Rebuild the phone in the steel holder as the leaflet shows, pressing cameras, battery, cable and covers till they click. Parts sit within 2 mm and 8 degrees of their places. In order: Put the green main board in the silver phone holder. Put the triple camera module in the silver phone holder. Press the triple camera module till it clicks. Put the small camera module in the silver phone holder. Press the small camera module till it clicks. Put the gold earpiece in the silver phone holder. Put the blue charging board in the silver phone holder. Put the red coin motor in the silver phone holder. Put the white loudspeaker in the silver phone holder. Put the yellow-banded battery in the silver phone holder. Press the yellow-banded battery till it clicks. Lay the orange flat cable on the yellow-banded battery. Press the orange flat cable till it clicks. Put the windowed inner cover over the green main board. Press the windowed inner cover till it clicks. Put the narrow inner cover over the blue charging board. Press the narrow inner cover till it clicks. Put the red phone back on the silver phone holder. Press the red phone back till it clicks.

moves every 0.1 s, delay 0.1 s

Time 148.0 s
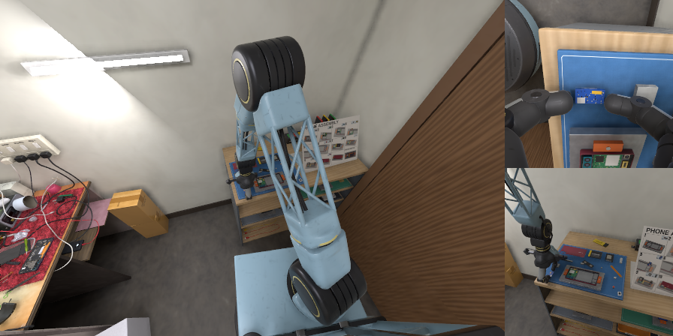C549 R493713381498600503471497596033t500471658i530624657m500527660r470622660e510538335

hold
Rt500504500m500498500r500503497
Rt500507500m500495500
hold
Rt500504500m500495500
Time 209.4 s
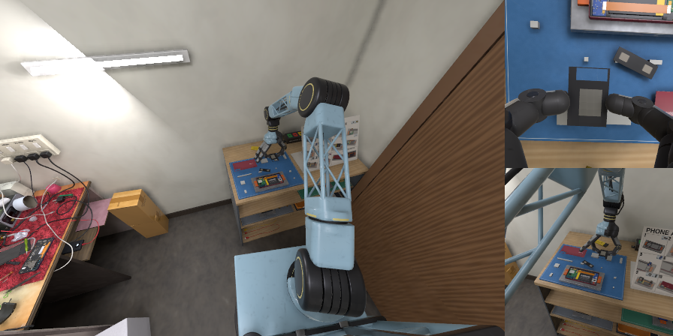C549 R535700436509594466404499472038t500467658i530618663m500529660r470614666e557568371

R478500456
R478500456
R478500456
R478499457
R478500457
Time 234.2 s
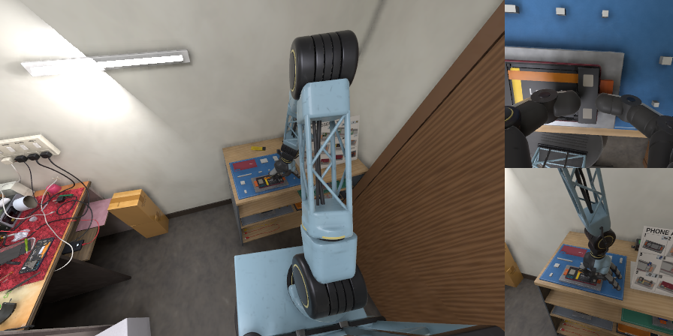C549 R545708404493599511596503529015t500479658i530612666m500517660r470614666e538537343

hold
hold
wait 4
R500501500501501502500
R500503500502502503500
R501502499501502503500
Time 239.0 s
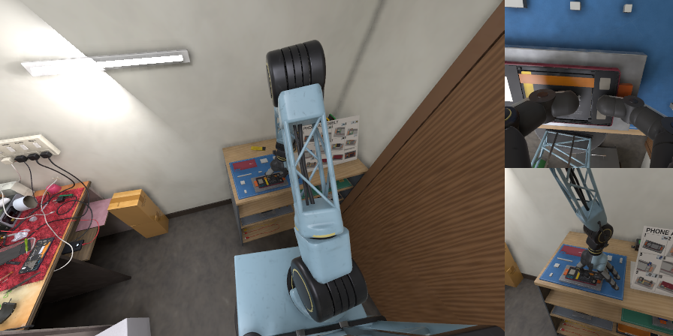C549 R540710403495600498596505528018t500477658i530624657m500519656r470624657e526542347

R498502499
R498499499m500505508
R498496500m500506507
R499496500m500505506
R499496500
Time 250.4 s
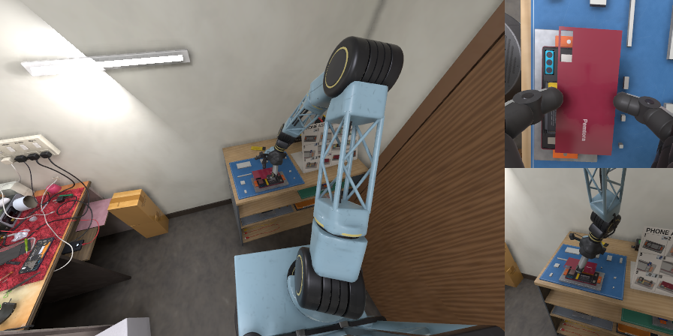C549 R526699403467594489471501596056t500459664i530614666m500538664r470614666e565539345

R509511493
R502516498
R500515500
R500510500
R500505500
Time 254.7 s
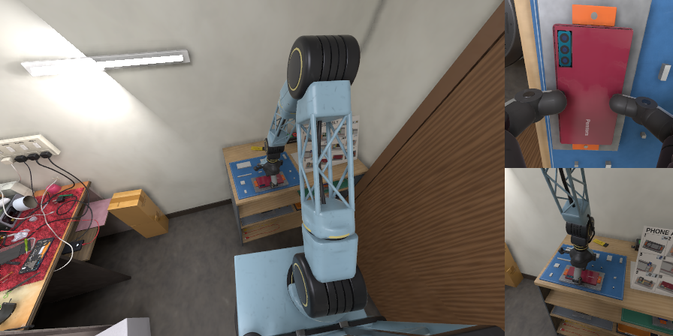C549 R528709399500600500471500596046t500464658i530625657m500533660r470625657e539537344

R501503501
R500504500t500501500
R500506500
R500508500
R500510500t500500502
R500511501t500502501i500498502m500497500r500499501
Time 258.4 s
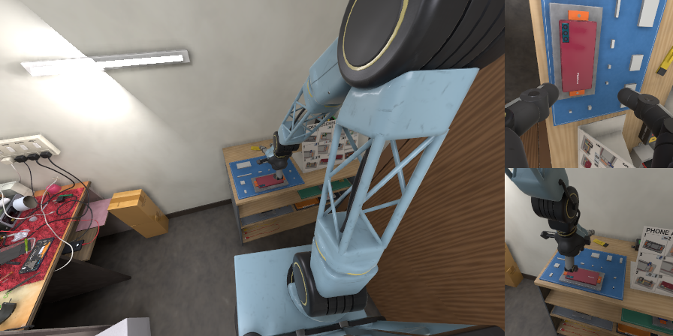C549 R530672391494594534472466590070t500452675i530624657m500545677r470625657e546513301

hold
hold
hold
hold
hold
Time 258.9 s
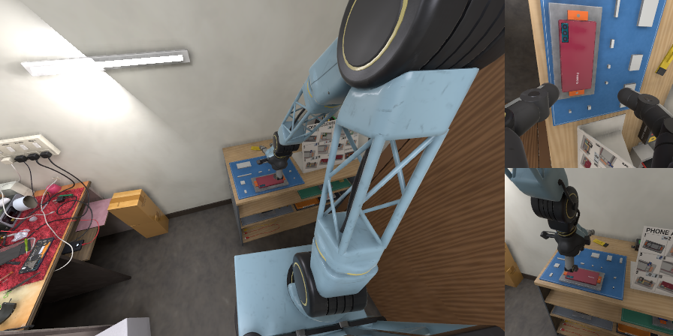C549 R530672391494594534472465590070t500452675i530624657m500545677r470625657e546513301

hold
hold
hold
hold
hold
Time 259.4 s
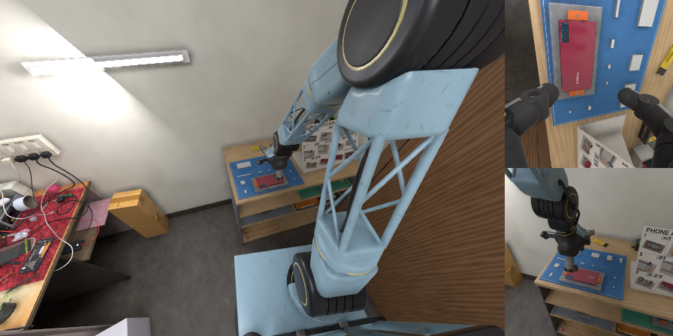C549 R530672391494594534472465590070t500452675i530624657m500545677r470625657e546513301

done
